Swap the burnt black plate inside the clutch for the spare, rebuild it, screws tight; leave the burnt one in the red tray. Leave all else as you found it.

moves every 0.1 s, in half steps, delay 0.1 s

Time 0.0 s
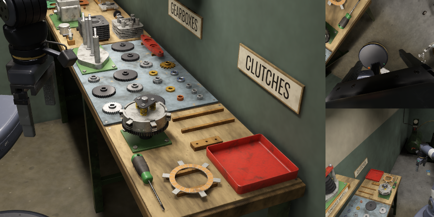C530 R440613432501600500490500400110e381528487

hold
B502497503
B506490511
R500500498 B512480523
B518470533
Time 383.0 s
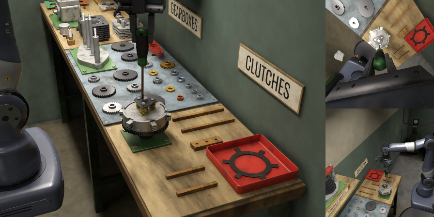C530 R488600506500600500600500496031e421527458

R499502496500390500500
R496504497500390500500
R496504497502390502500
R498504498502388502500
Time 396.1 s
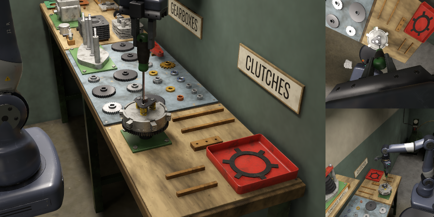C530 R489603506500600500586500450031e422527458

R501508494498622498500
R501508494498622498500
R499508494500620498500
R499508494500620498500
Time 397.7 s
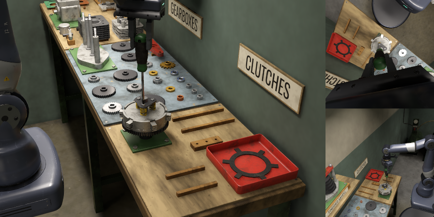C530 R487604504500600500404500526031e420527457

R500500498500498500500
R500494498500494500500
R500490498500494500500
R500488498500490500500
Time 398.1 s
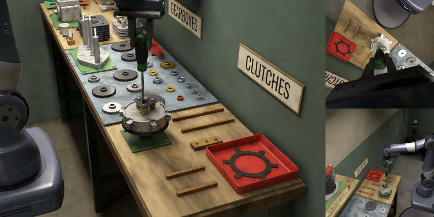C530 R487603504500600500403500524031e420527457

R502492498500450500500
R503496496500408500500
R503500496500388500500
R505500497502384502500
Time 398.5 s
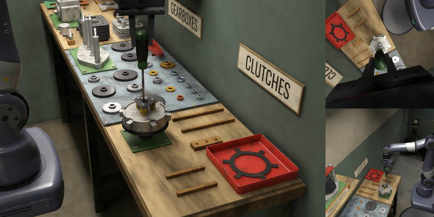C530 R488602504500600500403500477031e420527457

R504500499502384502500
R504498501500382502500
R504498501500382500500
R504500501502384500500
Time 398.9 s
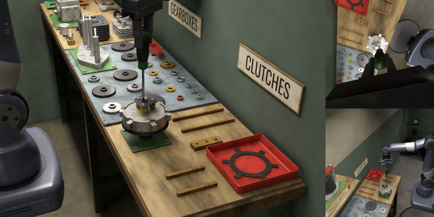C530 R489602504500600500457500410031e421527457

R502500502502384502500
R502500502500382502500
R500500502500382500500
R500498502500382500500
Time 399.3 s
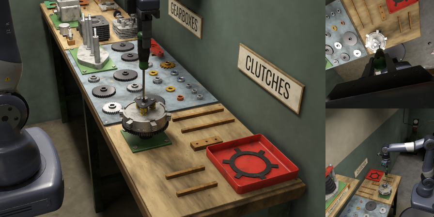C530 R489602505500600500542500409031e422527458

R497498504500382502500
R497500504500384502500
R498500502502384502500
R496500499502382502500
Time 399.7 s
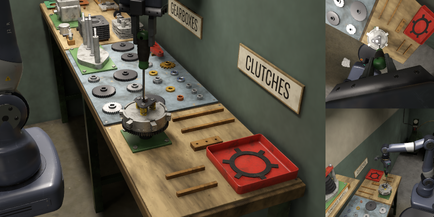C530 R489602506500600500597500475031e422527458

R496500499502384500500
R496498499500382500500
R496498499500382500500
R494500499502384502500
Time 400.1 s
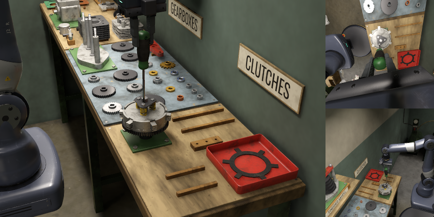C530 R488602506500600500586500551031e421527458

R494500497502384502500
R497498495500390500500
R499498496500430500500
R498498498500476500500
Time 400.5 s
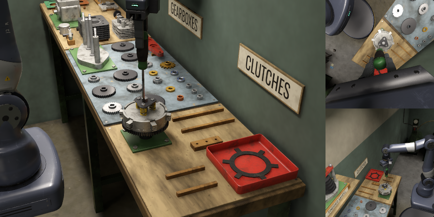C530 R487602506500600500518500598031e421527458

hold
hold
R500506498
R500512500502508500500
R502510500502548500500
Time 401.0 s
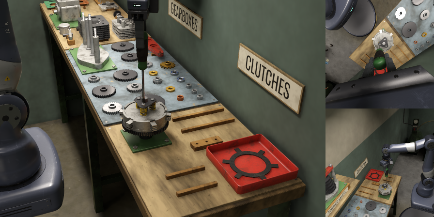C530 R487602506500600500508500600031e421527458

R504504501500594498500
R506504501498614498500
R506502501498618498500
R506502499500618498500
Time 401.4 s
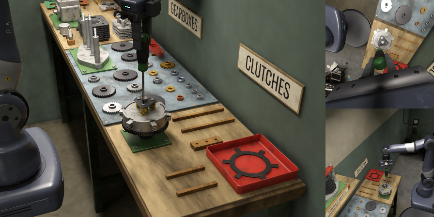C530 R488604506500600500561500579031e422527458

R505502497500620498500
R505502497498618498500
R505502497498618498500
R503502494500618498500
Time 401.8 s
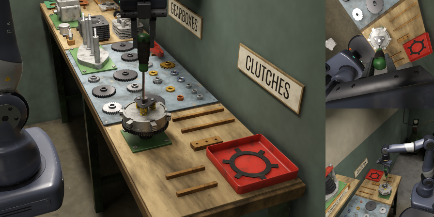C530 R489604506500600500600500502031e422527458

R503502494500620498500
R503502494498618498500
R501502494498618498500
R499502494500620498500
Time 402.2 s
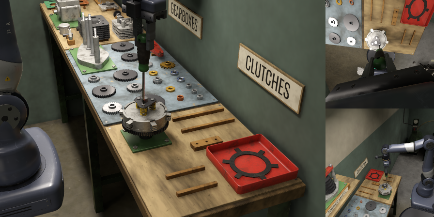C530 R489604505500600500565500424031e422527458

R499502494500620498500
R499502494498618498500
R497502495498620498500
R497502495498620498500
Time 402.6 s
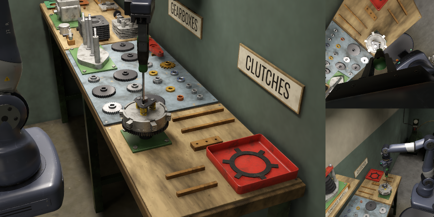C530 R489604504500600500482500402031e422527458

R496502497498620498500
R496502497500620498500
R496502499500620498500
R496502499498618498500
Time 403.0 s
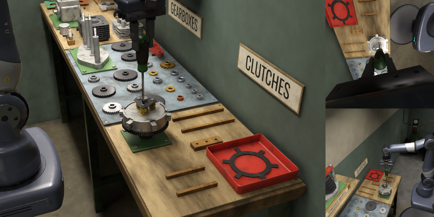C530 R488604504500600500412500453031e421527457

R498502502498610498500
R498498500500566498500
R500494498500518500500
R500490498
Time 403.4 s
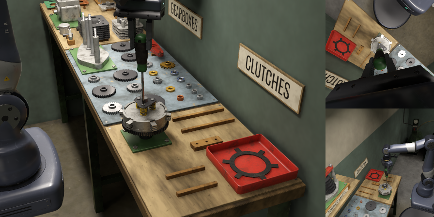C530 R487604504500600500403500524031e420527457

R500488498500490500500
R500492498500450500500
R503496496500406500500
R505500497502388500500
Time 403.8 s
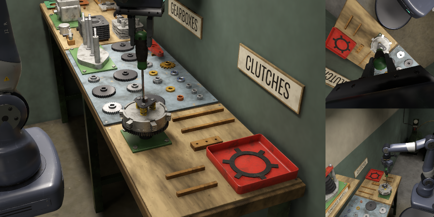C530 R487602504500600500400500507031e420527457

R505500497502386502500
R504500499500384502500
R504500499500382500500
R504498501502382500500
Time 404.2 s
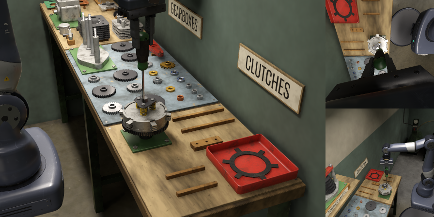C530 R488602504500600500429500429031e421527457

R504498501502384500500
R504500503500384500500
R502500502500382502500
R500498502500382502500
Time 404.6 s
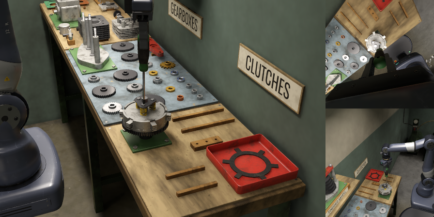C530 R489602504500600500510500401031e421527458

R500498502502384500500
R499500504502382500500
R497500504500382500500
R497500504500382500500
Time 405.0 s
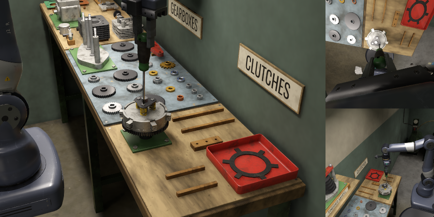C530 R489602505500600500577500436031e422527458

R496498501500384502500
R496498499500382502500
R496500499502382500500
R494500499502382500500
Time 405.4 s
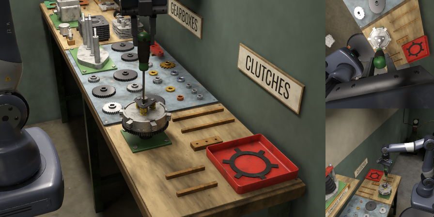C530 R489602506500600500598500519031e422527458

R494498497500384500500
R496498497500384500500
R496500497500392500500
R498500498500432500500
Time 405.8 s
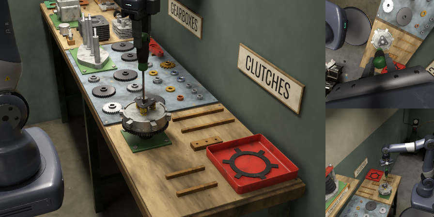C530 R488602506500600500537500593031e421527458

R498498498500476500500
R500498498
hold
R500500498
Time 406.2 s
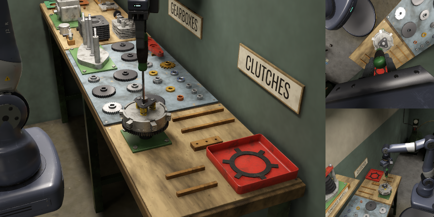C530 R487602506500600500507500600031e421527458

R498504498
R498508500500508500500
R502506500500548498500
R504504501500594498500
R506504501500616498500
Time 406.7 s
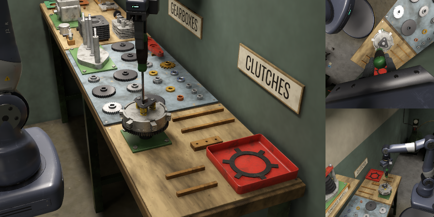C530 R487603506500600500522500597031e421527458

R506504501500620498500
R506504499500620498500
R507504497500618498500
R507504497500620498500
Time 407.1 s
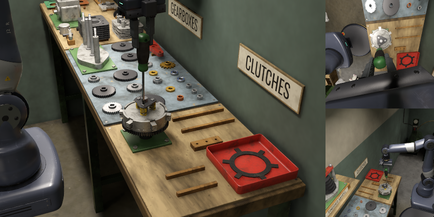C530 R488603506500600500589500545031e422527458

R507504495498620498500
R505504495498618498500
R505504493500620498500
R503504492500620498500
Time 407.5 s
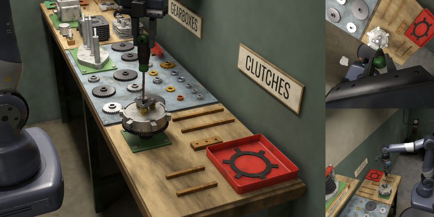C530 R489603506500600500595500470031e422527458

R501504492498618498500
R499504494498620498500
R499504494498620498500
R497504493498620498500
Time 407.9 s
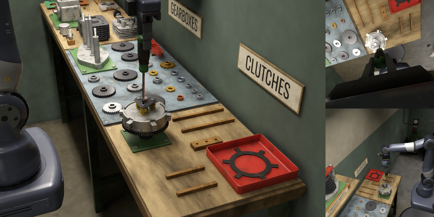C530 R489603504500600500537501407031e422527458

R497504493498620498500
R497504495498620498500
R497504495498620498500
R494504497498622498500
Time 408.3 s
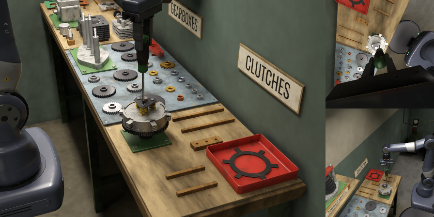C530 R488603504500600500441500419031e421527457

R494504499498620498500
R496504501498620498500
R496504501498610500500
R498502500500564500500
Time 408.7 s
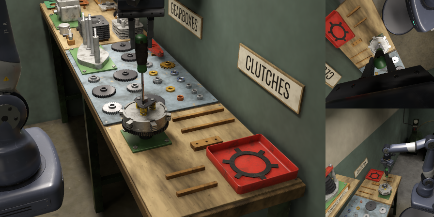C530 R487603504500600500401500485031e420527457

R500498498500516500500
R500492498
R500486498500490500500
R503488496500450500500
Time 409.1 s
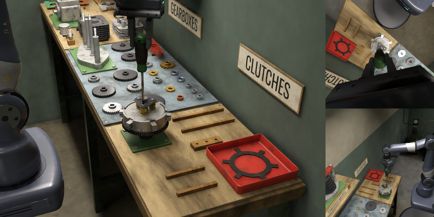C530 R487603504500600500402500522031e420527457

R503494494500408500500
R505498497500388500500
R505500497500384500500
R506500499502384502500
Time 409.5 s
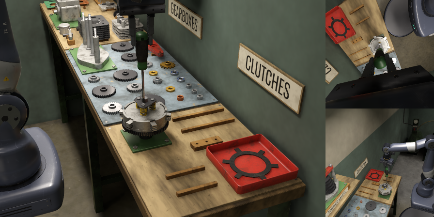C530 R488601503500600500407500465031e420527457

R506500499502384502500
R504498501500384500500
R504498503500384500500
R504498503500382500500
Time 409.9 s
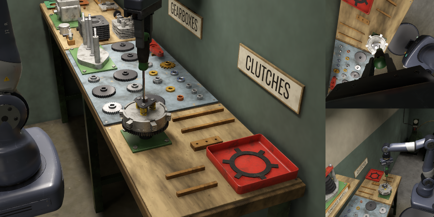C530 R489601504500600500467500405031e421527457

R504500503500384502500
R499500504502384502500
R499500504502382502500
R499498504500382500500
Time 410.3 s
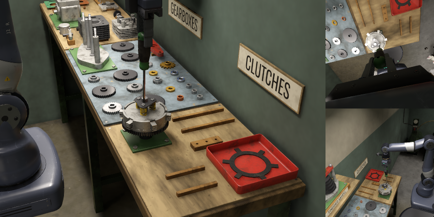C530 R490601505500600500552500415031e422527458

R497498504500384500500
R495500503502384500500
R495500503502382500500
R496498501500382500500
